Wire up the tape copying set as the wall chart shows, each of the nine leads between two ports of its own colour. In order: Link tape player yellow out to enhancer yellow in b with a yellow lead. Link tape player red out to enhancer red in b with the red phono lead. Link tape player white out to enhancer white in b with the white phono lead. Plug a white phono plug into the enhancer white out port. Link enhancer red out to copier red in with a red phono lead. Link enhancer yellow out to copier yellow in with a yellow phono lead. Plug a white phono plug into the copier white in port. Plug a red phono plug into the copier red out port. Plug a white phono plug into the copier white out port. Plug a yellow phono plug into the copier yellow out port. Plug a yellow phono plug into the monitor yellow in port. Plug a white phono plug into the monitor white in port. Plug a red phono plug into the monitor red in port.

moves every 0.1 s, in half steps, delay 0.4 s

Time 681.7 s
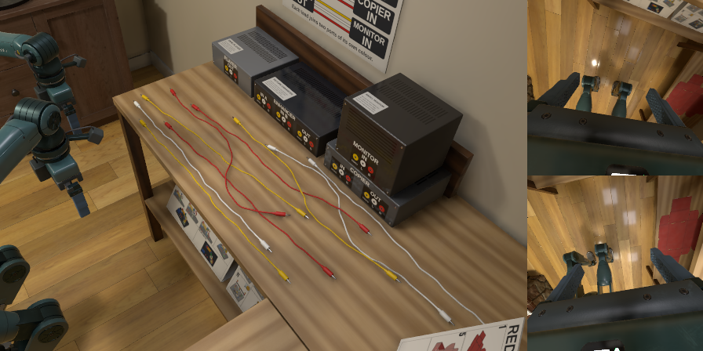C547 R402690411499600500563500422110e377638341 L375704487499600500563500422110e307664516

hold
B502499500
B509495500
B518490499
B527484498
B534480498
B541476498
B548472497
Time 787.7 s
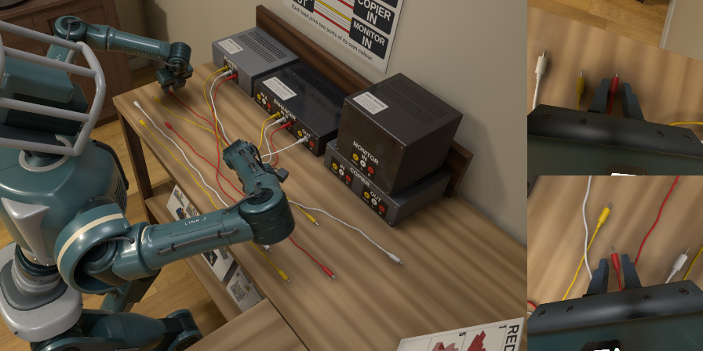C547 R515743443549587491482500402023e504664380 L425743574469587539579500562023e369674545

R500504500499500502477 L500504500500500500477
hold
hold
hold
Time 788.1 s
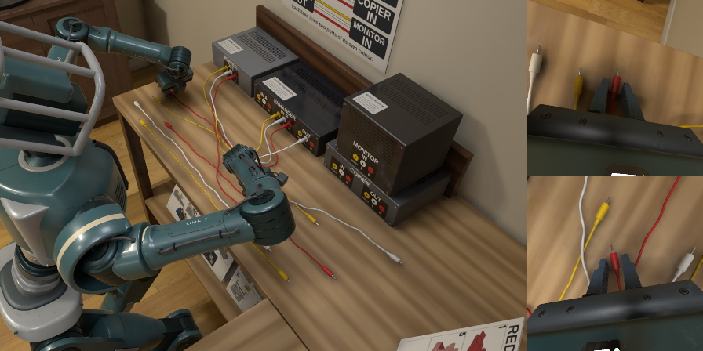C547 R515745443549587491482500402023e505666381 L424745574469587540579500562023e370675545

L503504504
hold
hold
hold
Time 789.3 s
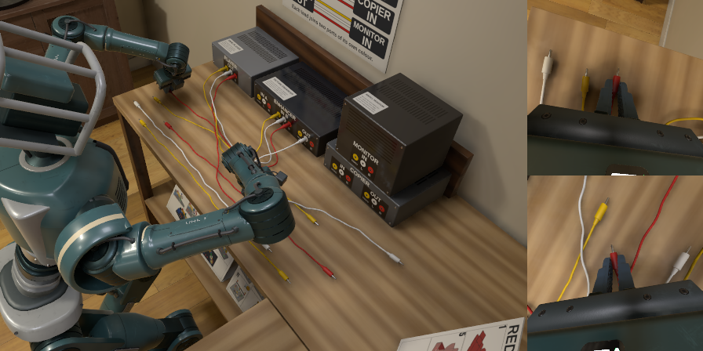C547 R514743442549587491482500402011e504664380 L423739571470587540580500560011e368674545

R495454497500492500500 L589464428502542496500
R505450503500486500500 L597470425500542496500
R518448510500480500500e490478476 L601472423500544496500
R532452513500476500500 L603474424500544496500
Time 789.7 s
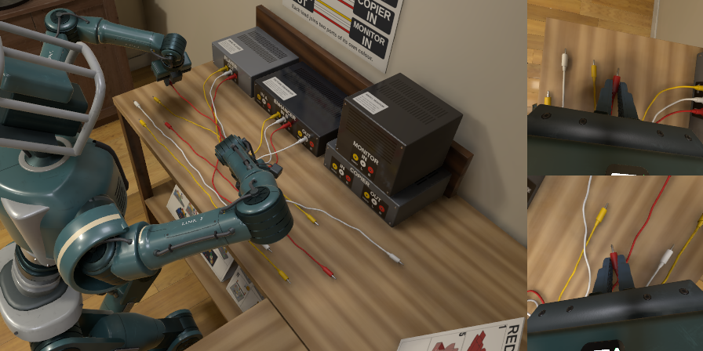C547 R510735441549587492484500401011e503660378 L430725561478587545588498547011e367668543

R544456519500472500500 L604478422500544496500e569476474
R552460521501468498500 L604482422500544496500e568480471
R559466525501466498500 L604484422501546494500e566486470
R563474527501464498500 L604488422499546493500e567494468
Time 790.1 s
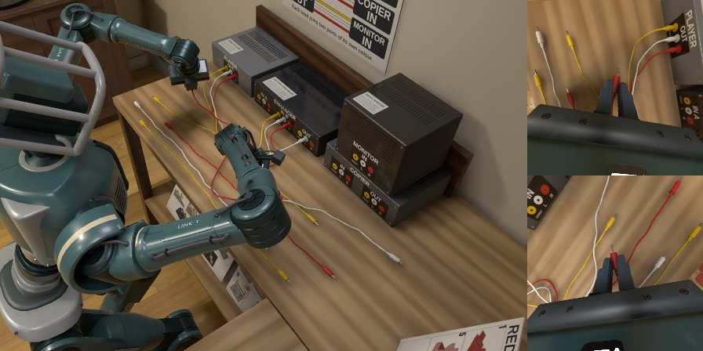C547 R512724442550587497495500400011e502656373 L450719546496586550598495517011e380662540

R566484529501464498500 L606494421498544495500
R567492527501466498500 L606498421498544495500
R564502528501468498500 L606502421498544495500
R562508529501470498500 L605506420498544495500
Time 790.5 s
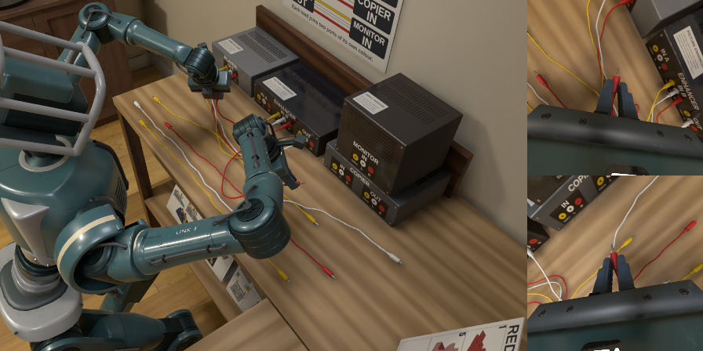C547 R522717446549587508515500401011e501655368 L470715531512586549599492489011e395658534

R558514527501474498500e507516513 L605510420496544495500
R552516526500478500500 L606510423496544495500
R544516524500482500500 L601512432498542495500
R537516520501488498500 L597514443498540495500
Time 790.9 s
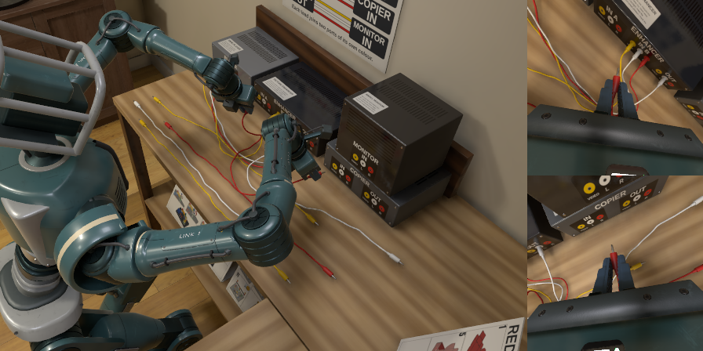C547 R536715452546586520539500408011e503659366 L492715515530586541590489458011e410659526

R528514515501492498500 L582520470497534496500
R518510512 L565520494497524496500
R511506508500498500500 L541516509499514497500
R506504506 L521510511
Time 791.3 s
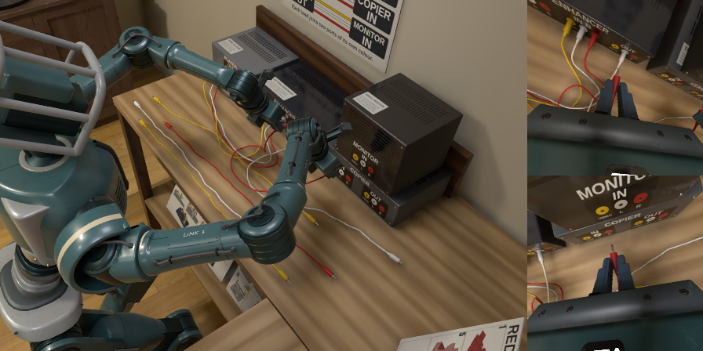C547 R548719458542586528555500417011e504663370 L517717497544586526570485430011e423665516

L507506508500502500500
hold
hold
hold
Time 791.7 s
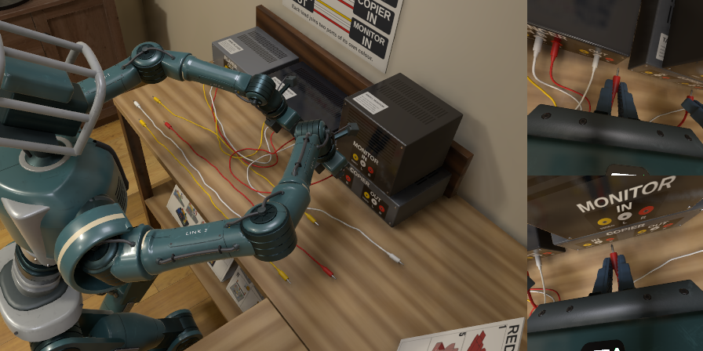C547 R552721461542586529557500418011e505666373 L528721494549585518558483420011e430672509

hold
hold
hold
L501498503
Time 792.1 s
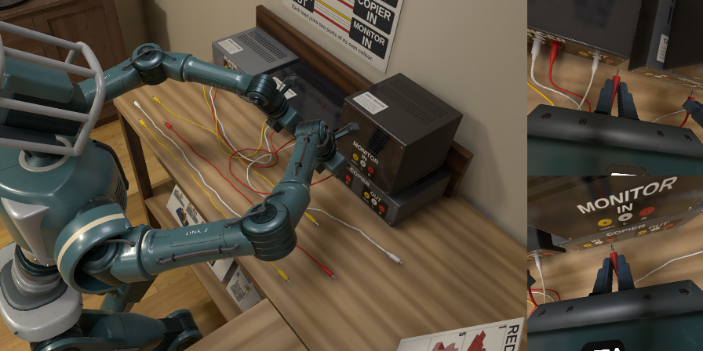C547 R552721461542586529558500418011e505666373 L529721495549585517557483420011e431673509

hold
hold
hold
hold
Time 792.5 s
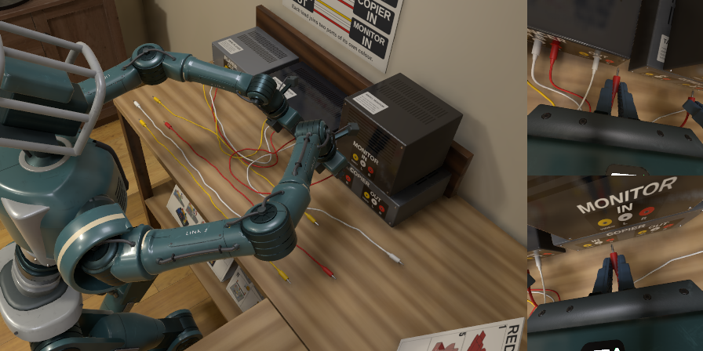C547 R552721461542586529557500418011e505666373 L529721495549585517557483420011e431673509

R501510503 L502512501
R501522507 L503524504
R502542513 L503542506
R504554514 L504554509
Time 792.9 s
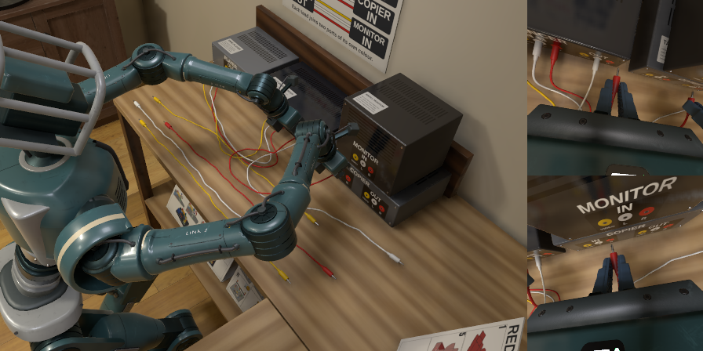C547 R552721461542586529557500418011e505666373 L529721496549585517557483420011e431672509

R506556515 L506556510
R507548513e503516520 L507548508
R506532510 L506530506
R504518505 L504518505
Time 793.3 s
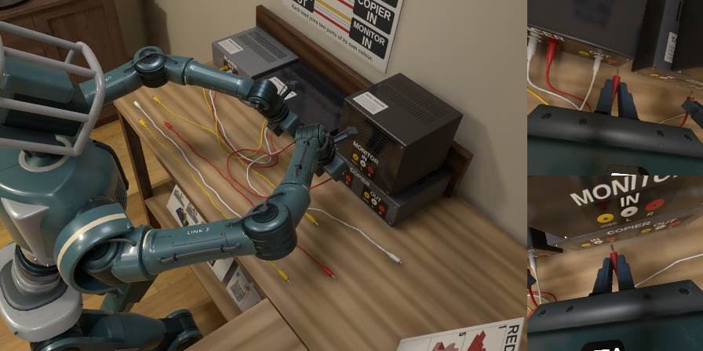C547 R552725462541586529558500418011e506668375 L530726496549585517557483420011e431675509

hold
R502502501
hold
R500500500
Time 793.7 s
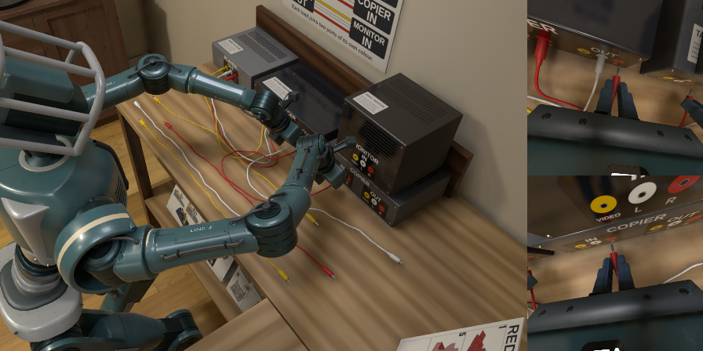C547 R553736465541586529558500418011e507672379 L531736498549585517557483420011e432680509

hold
hold
R504502502 L504502502499500497500
R508504507501500498500 L508504507
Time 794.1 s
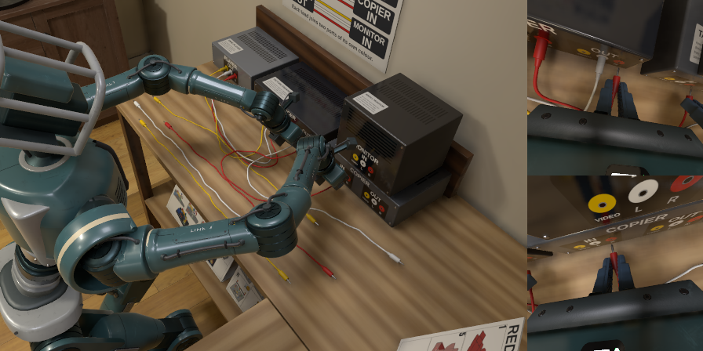C547 R554736465541586529558500418011e507673379 L531737498549585517557483420011e432681509

R510506507 L510506510501500498500
R511506508 L513506509
R514502508 L513504509
R515500510 L515500510
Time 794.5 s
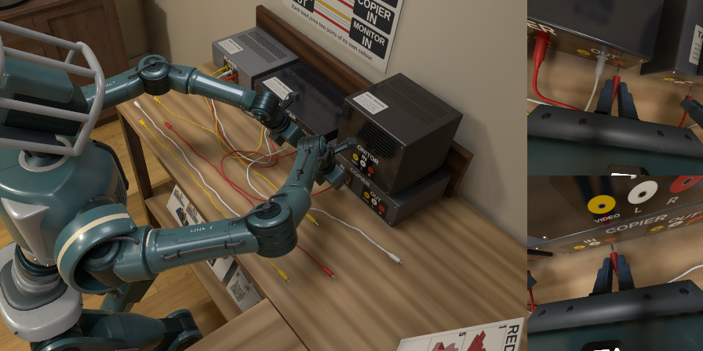C547 R554737465541586529557500418011e507673379 L532737499550585517557482420011e432681509

R518498512 L519500515
R524498515 L524498518
R520498513 L521500516
hold
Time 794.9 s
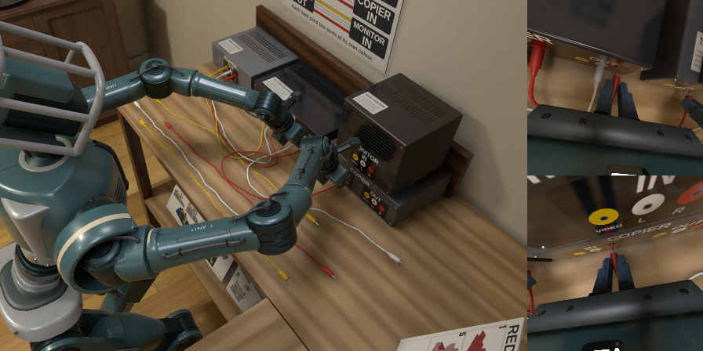C547 R556737467542586529558500418011e507674382 L534738500550585517557483420011e433682508

hold
L511500508
R505498503 L504500505501500498500
R498498499501500498500 L498500499
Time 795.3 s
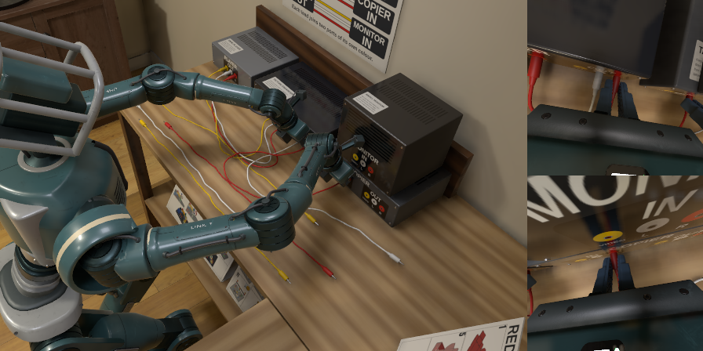C547 R559737469541587529558500418011e507676385 L536737502549586516557483420011e436684504

R496498498500500500500 L496500498
L498500499498500499500
hold
hold
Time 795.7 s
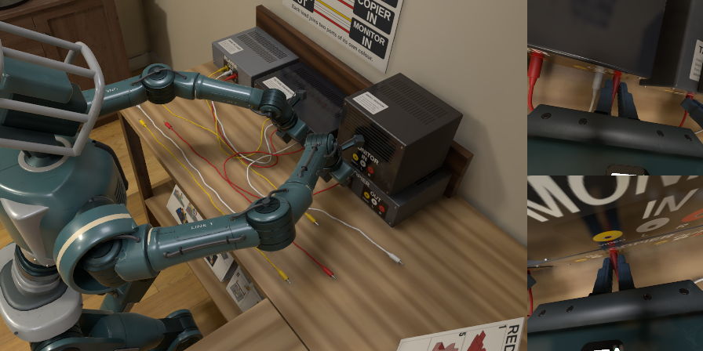C547 R559737469541586529558500418011e507676385 L536737502549586516557483420011e436684504

R498498499500500500510 L498500499502500501510
R498498499500500500509 L498500499502500501509
L498498499500500500500
hold
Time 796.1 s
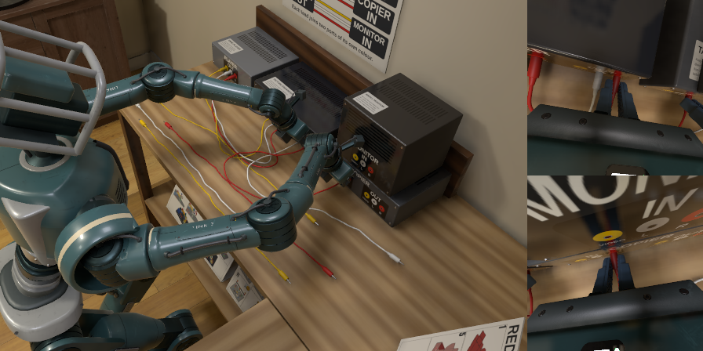C547 R559737469541586529558500418011e507675384 L536738502549585516557482420011e435684505

L500498500
R498498499 L498490499500498500500
R496492498500502500500 L490480497500496500500
R492482493500506500500 L472468501502488501500
